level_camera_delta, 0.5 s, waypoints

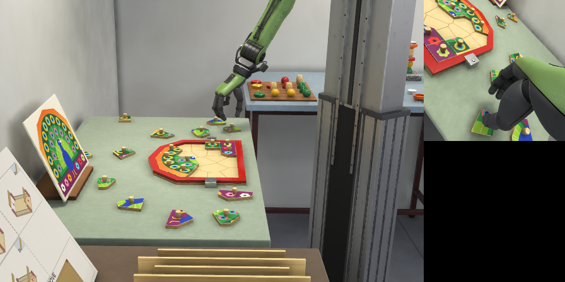R 67 560 1822, 9 100 0, -92 8 -38, 35, tips 15 22 124, 24 72 125, 6 71 125, -10 40 66. Base. Camera 1404, 0 34 94, 100 -1 0

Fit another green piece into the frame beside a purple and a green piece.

R508500522503503497501t500500500i501501500m500500500r500500499
